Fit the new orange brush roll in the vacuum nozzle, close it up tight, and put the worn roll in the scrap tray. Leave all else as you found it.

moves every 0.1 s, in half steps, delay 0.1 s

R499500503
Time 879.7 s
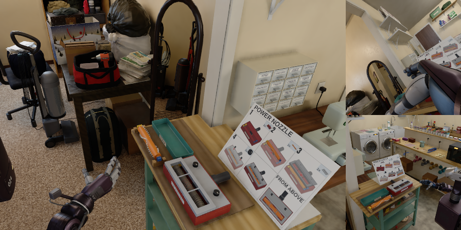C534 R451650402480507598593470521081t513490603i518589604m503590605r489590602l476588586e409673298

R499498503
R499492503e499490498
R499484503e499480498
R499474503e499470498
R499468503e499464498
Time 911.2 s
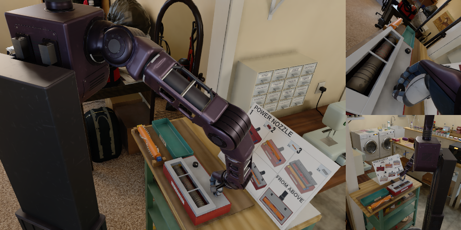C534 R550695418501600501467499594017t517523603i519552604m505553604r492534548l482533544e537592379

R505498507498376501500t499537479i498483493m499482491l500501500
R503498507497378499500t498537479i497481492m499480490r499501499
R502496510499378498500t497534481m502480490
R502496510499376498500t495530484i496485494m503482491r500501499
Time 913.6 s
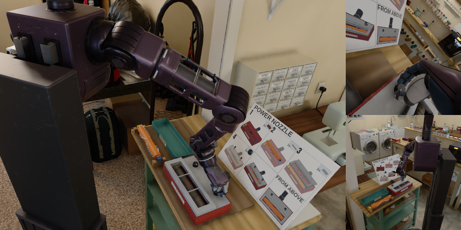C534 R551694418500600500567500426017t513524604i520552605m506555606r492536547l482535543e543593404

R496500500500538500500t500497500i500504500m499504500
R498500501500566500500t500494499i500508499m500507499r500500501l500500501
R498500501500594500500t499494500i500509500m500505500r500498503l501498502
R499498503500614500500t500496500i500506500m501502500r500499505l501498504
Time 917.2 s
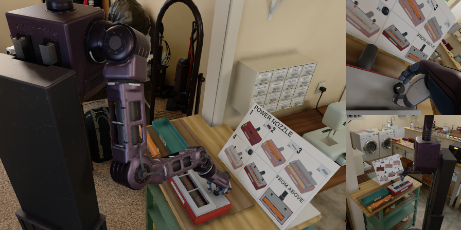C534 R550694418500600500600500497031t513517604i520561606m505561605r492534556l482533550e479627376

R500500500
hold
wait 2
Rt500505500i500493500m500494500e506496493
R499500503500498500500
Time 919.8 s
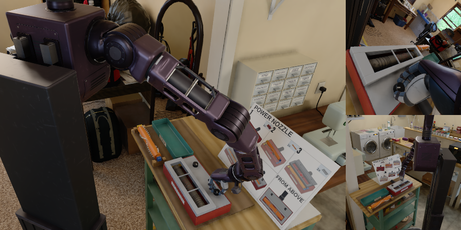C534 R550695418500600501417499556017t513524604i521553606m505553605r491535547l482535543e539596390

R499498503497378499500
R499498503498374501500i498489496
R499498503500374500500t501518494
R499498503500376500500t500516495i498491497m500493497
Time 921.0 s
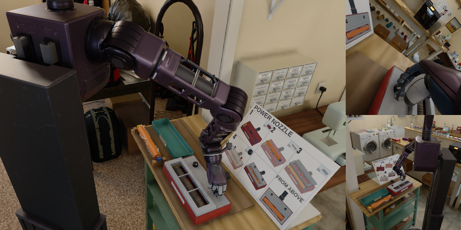C534 R550694418500600500532500405017t512523604i520553606m505554605r491536547l482535543e543594406

R496498501502448499500
Rt501510497i499494498m501496498
R499498503500496500500t501513497i498492498m500495498
R499498503t501518494i498489497m500492497
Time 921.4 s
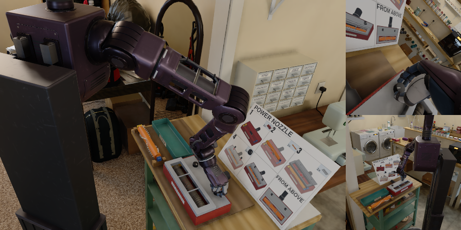C534 R550694418500600500567500426017t513523604i520553605m505554605r491536547l482535543e543593404

Rt501521493i498487496m500490496
Rt501520493i498488496
R498498501500502500500t501510497i499494498m500495498
R498498501500506500500t501500500i500501500m499500500
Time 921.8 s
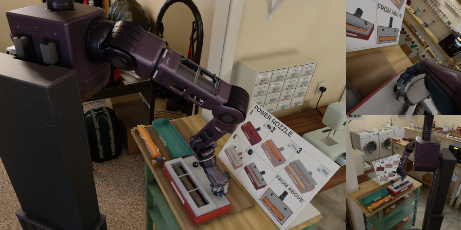C534 R550694418500600500567500426017t512524604i520552606m506554605r491536547l482535543e543593404

R498498501500520500500t501498500i500503500m499502500
R498498501499540498500t501496500i499505500m500504500
R498500501499566498500t501494500i500509500m500506500r500500501l500500501
R498500501500590500500t500494500i500507500r500497503l500499504
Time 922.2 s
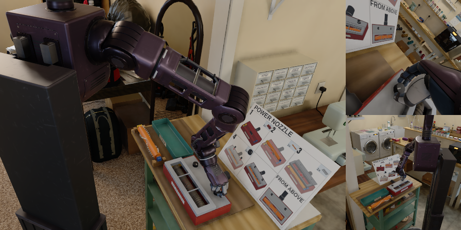C534 R550694418500600500557500418022t512521604i520555606m505556605r491536547l482535543e543593405

R498500501500608500500t500498500i500504499r500498505
R498498501500616500500i500500499r500499503l500499502
R498498501500618500500i500499500r500500502l501498503
R498498501500618500500r500501503l501499503
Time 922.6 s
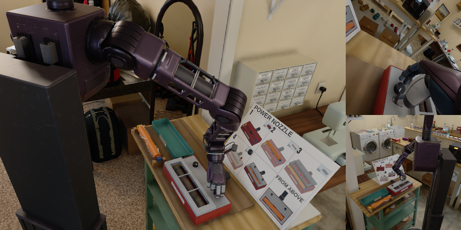C534 R550694418500600500493500400032t513517604i520562605m505561605r492534551l482534546e542595407

R498498501500616500500l501499502
R498500501501616502500r500500503l500500501
R497500499501616502500l500500501
R496498500502616499500
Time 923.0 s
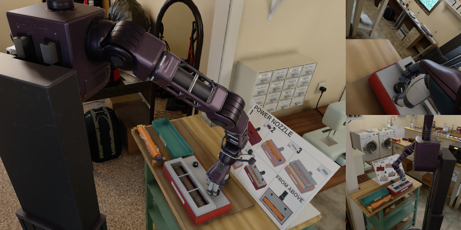C534 R551694418500600500423500436031t513517604i520561606m505561605r492535554l482532549e540598406

R497498499500616500500
R497498499500616500500
R497498499500614500500
R498498501502616499500
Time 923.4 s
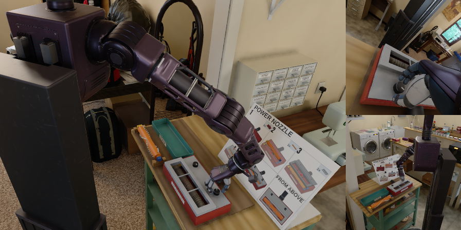C534 R550694418500600500400500510031t513517604i520561606m505561605r492534555l482532550e539599399

R496498501502614499500
R496498500502616499500
R496498500500616500500
R496498501502616499500
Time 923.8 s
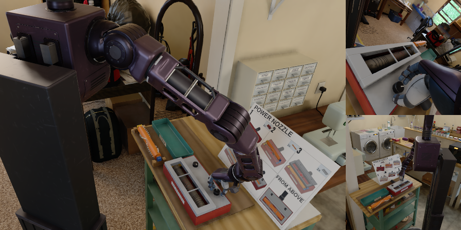C534 R551694418500600500437500578031t513517604i520561606m505561605r492534555l482532550e538594385

R494500502502614499500
R493500503500614500500
R492500501500616500500
R494498500500616500500
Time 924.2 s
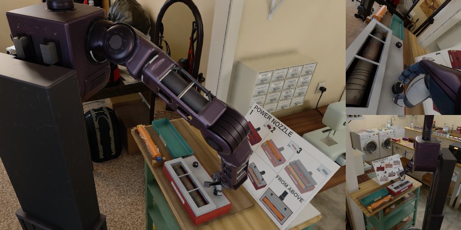C534 R551694418500600500511500599031t513517604i520561606m505561605r492534555l482532550e532592371

R497496497499614498500
R498496501499614498500
R498498501499608498500
R497500503499594498500e363598567
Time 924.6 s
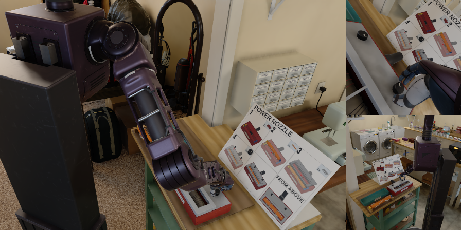C534 R551694417499600501578500562031t513517604i520561606m505561605r492534555l482532550e502609360

R496500506497568499500
R498498507497536497500
hold
hold
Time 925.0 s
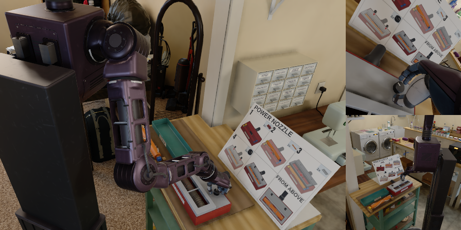C534 R550694417499600500598501518031t513517604i520561606m505561605r492534555l482532550e482623370

hold
hold
R497500503500500500500
R499500503t500505500i500494500m500495500
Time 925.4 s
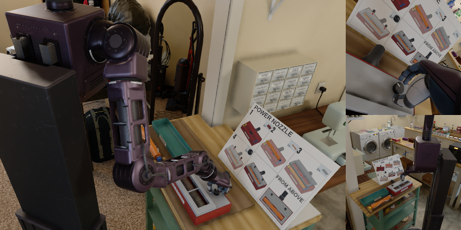C534 R550694417500600500598500518031t513517604i520561606m505561605r492534555l482532550e482624371

R499500503500498500500
Ri500494500m500495500
R499500503500496500500t500504500i500496500m500496500
R500498504500496500500t500504500
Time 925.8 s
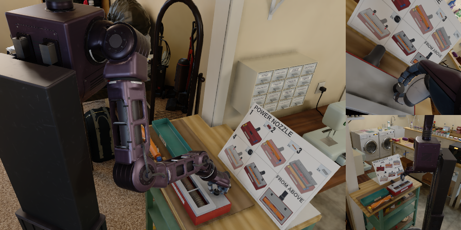C534 R550694418500600500598500518022t513522604i520555606m505556605r492534555l482532550e482624370

R499498503500492500500t501509498i499494498m500496498
R499500503500484500500t503525490i498486494m500489494r500500498l500501498
R501500502500470500500t505535482i497481492m500483491l501500498
R500498504500444500500t504531485i497483493m500486493r500500498l501500498
